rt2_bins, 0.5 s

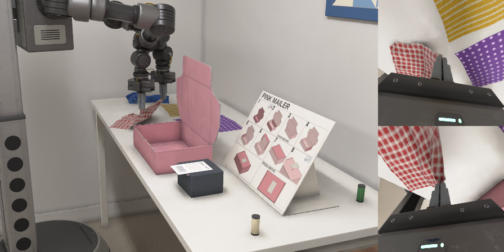R 434 -121 885, 0 0 -100, 60 -80 0, 2. L 602 3 885, 0 -1 -100, 60 -80 1, 2. Base. Camera -376 -2002 1412, 47 84 -29, 87 -49 1

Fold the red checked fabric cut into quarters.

0 124 131 128 126 127 132 249 121 134 127 128 128 132 248 128 128 128
